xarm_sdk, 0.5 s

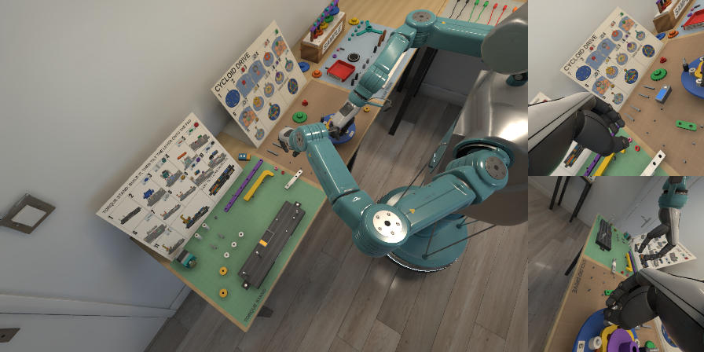R 477 140 84, 4 2 -100, 45 89 3, 4, tips 15 37 124, 24 55 125, 7 55 125. L 571 318 144, 0 1 -100, -95 30 0, 16, tips 15 -31 125, 24 -63 126, 7 -63 126. Base. Camera 283 739 916, 36 -33 -87, -83 -55 -13
right.set_servo_cartesian([476.9, 140.5, 83.6, 178.1, 1.5, 153.1])
right.set_gripper_position(32)
right.move_thumb(15.1, 36.7, 124.2)
right.move_index(24.2, 55.4, 125.2)
right.move_middle(6.6, 55.2, 125.4)
left.set_servo_cartesian([571.0, 318.4, 143.7, 179.9, 0.4, -107.4])
left.set_gripper_position(145)
left.move_thumb(15.0, -31.2, 124.8)
left.move_index(24.4, -62.7, 126.0)
left.move_middle(6.5, -62.5, 125.5)
base.move(0.0, 0.0, 0.0)

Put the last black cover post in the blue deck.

right.set_servo_cartesian([476.8, 140.4, 71.8, 178.1, 1.5, 153.1])
right.set_gripper_position(0)
right.move_thumb(14.5, 42.6, 122.4)
right.move_index(23.2, 51.4, 124.2)
right.move_middle(6.3, 51.4, 123.6)
left.move_thumb(15.1, -30.6, 124.8)
left.move_index(24.4, -62.8, 125.9)
left.move_middle(6.5, -62.6, 125.6)
